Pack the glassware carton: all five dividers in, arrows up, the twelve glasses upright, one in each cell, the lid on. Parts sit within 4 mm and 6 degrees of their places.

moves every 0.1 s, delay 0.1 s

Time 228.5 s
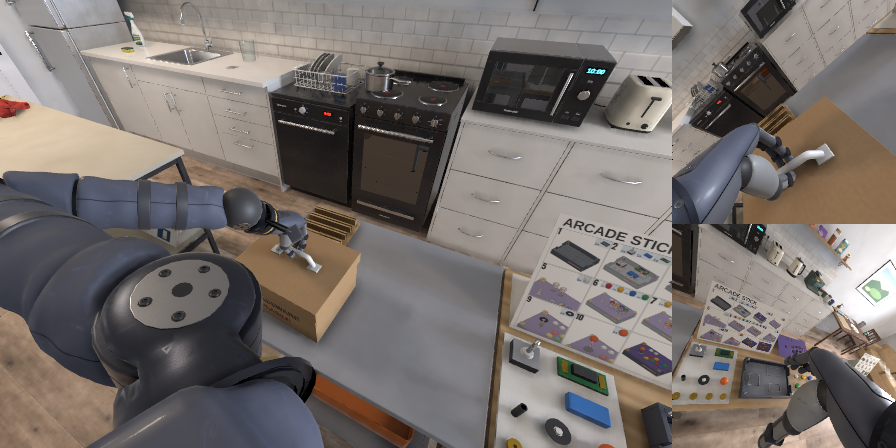C543 R613551242500600500581500559096t515488623i521606624m504606625r487607622l472604602e613538156 L475627364500600500448500414007t515465624i524444625m506444625r489457556l478458551e396548309 E554542

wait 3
Lt501491497i499504498m500504498
Lt500497499i500501499m500501499
Lt500501500i500499500m500499500
Lt500502500i500498500m500498500
Lt500503500i500497500m500497500
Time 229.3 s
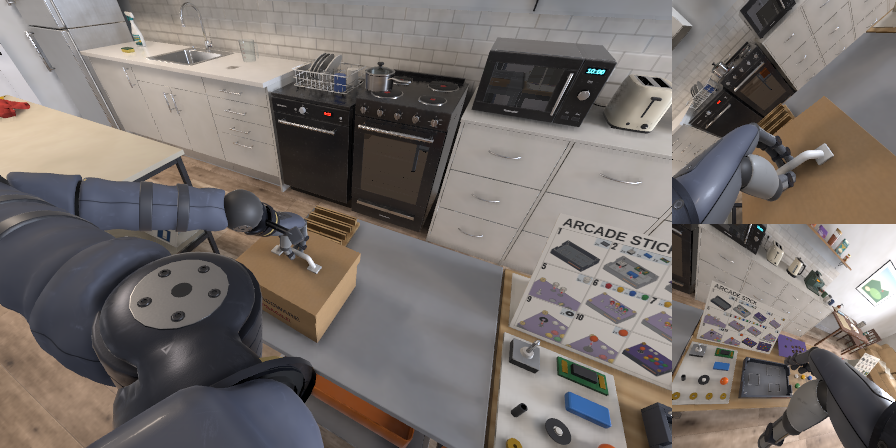C543 R613551242500600500581500559096t515488623i521606624m504606625r487607622l472604602e613538156 L475627365500600501448500414008t515467624i524443625m507443625r489457556l478458551e396548309 E554542

Lt500504500i500495500m500495500
Lt500511500i500487500m500487500r500500503l501502503
Lt500518500i500480500m500480500r500501504l500501503
Lt500524500i500475500m500476500r500502507l500501504
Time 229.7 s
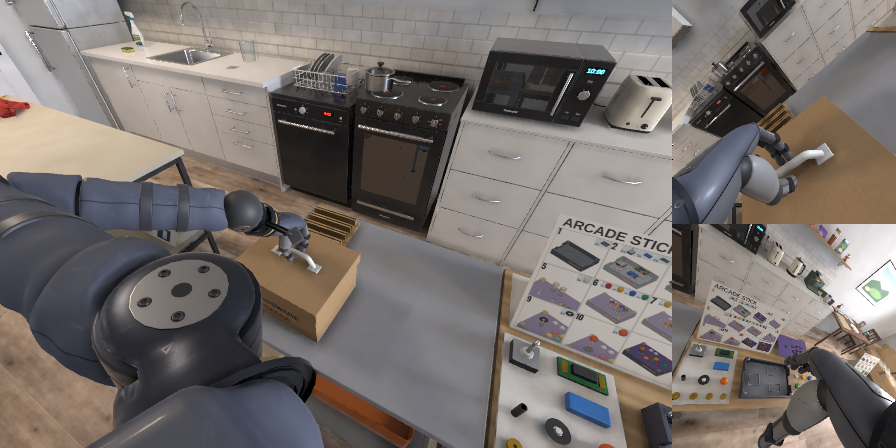C543 R613551242500600500581500559096t515488623i521606624m504606625r487607622l472604602e613538156 L475627365500600501448500414034t515478624i524429625m507429625r490458559l478459553e396548309 E554542

Lt500524500i500476500m500476500r500501504
Lt500515500r500499503l501502504
Lr500500502
Lr500500502l501501503
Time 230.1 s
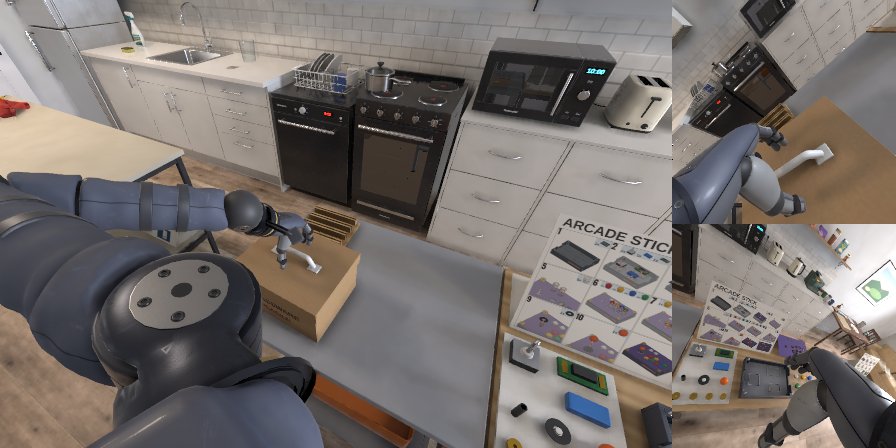C543 R613551242500600500581500559096t515488623i521606624m504606625r487607622l472604602e613538156 L475627365500600501448500414079t515500625i524406625m507406625r490459563l478461557e396548309 E554542

hold
Lr500500501
Lr500501501
L500499500
hold
L500498500
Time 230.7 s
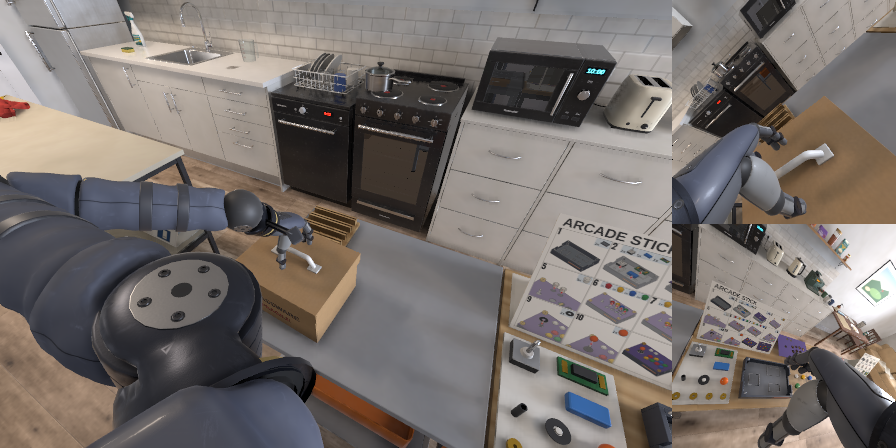C543 R613551242500600500581500559096t515488623i521606624m504606625r487607622l472604602e613538156 L475627365500600501448500414080t515501624i524406625m507405625r490460566l479461559e396548309 E554542

L500490499
L500479499
L500469498e498493490
L501463496e496492487
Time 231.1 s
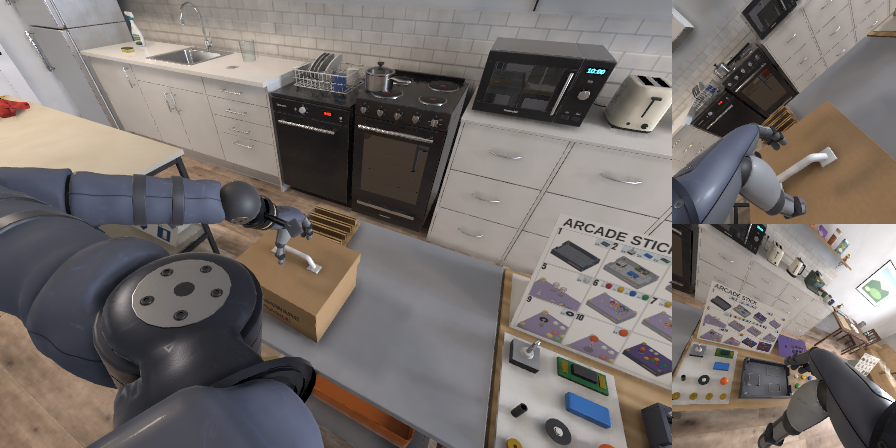C543 R613551242500600500581500559096t515488623i521606624m504606625r487607622l472604602e613537156 L475621364500600501448500414080t515501624i524406625m507405625r490460566l479461559e396546308 E554542

L501460491e495491484
L501459486e495491482
L502463481e497492483
L503469479e496495484
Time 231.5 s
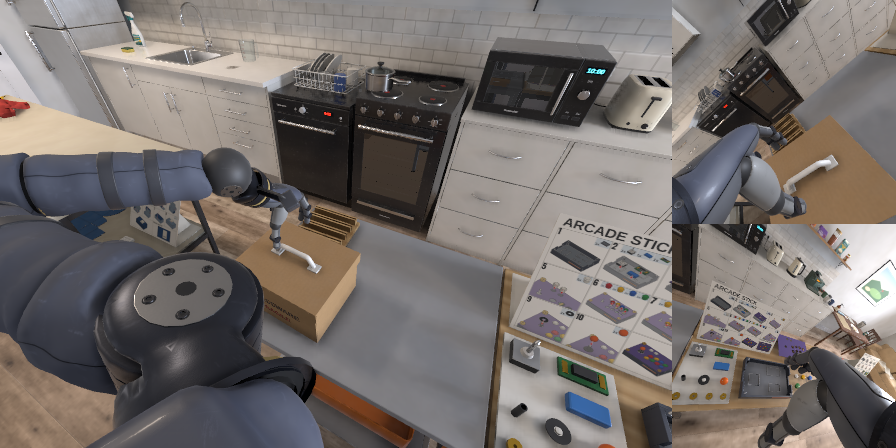C543 R613551242500600500581500559096t515488623i521606624m504606625r487607622l472604602e613537156 L476603360500600501448501414080t515501624i524406625m507405625r490460566l479461559e394543301 E554542

L502482487
L500494496
hold
hold
